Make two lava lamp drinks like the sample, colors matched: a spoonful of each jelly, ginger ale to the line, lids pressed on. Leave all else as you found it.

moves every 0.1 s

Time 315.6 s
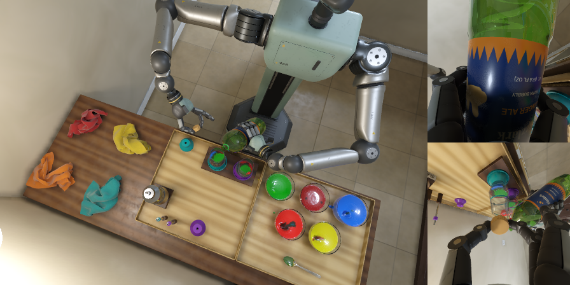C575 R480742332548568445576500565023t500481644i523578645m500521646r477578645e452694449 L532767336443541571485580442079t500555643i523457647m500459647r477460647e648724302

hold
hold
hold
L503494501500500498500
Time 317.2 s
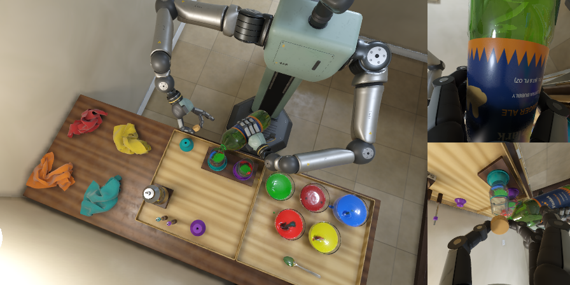C575 R480742332548568445576500565023t500481644i523578645m500521646r477578645e453694449 L534762339453539579505591458079t500556643i523458647m500459647r477461647e642722301

L503492501501500497500
L503492501501500497500
L503492500
L503493501500500498500
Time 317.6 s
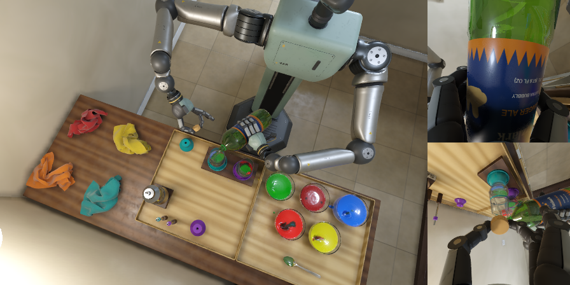C575 R480742332548568445576500565023t500481644i523578645m500521646r477578645e452694449 L534761339454539580507591460079t500556643i523458647m500460647r477461647e642722301

hold
L502495501500500498500
hold
L502494500
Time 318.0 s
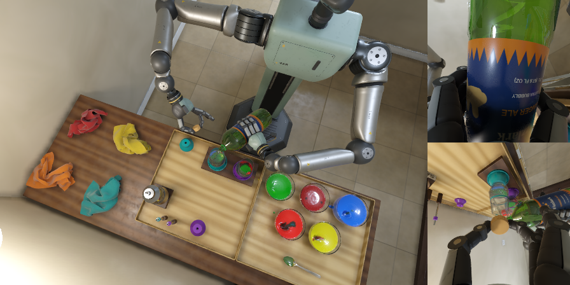C575 R480742332548568445576500565023t500481644i523578645m500521646r477578645e452694449 L534761340455538580508592461079t500556643i523458647m500460647r477461647e642722301

hold
hold
L503495501500500498500
hold
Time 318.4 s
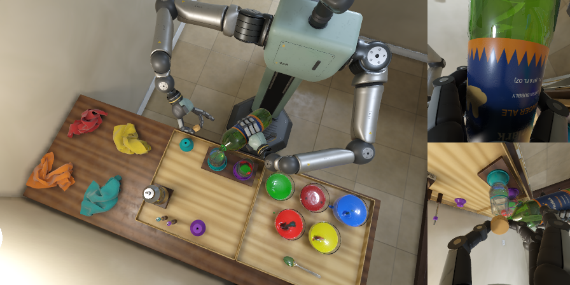C575 R480742332548568445576500565023t500481644i523578645m500521646r477578645e452694449 L535760340455538581509592462079t500556643i523458647m500460647r477461647e642721301

hold
L502495500
hold
L502494500500500498500
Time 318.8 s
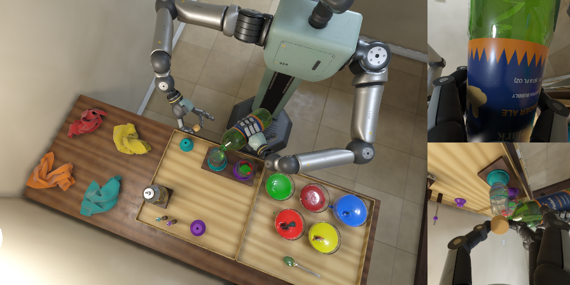C575 R480742332548568445576500565023t500481644i523578645m500521646r477578645e452694449 L534760340455538581509592462079t500556643i523458647m500460647r477461647e642721301

hold
hold
L503495501
hold
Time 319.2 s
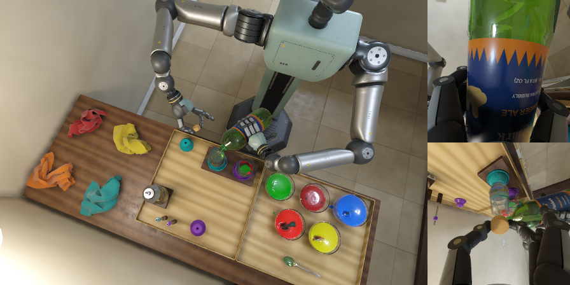C575 R480742332548568445576500565023t500481644i523578645m500521646r477578645e452694449 L535760340455538581510592462079t500556643i523458647m500460647r477461647e642721301

hold
hold
hold
hold
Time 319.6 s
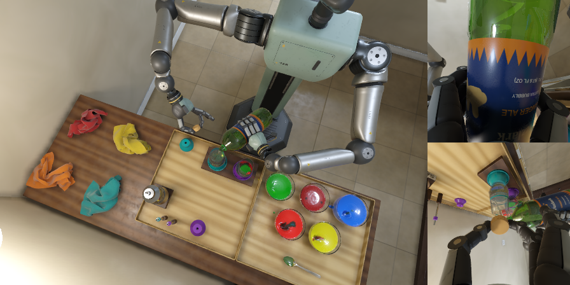C575 R480742332548568445576500565023t500481644i523578645m500521646r477578645e452694449 L535760340455538581510592462079t500556643i523458647m500460647r477461647e642721301

hold
hold
hold
hold
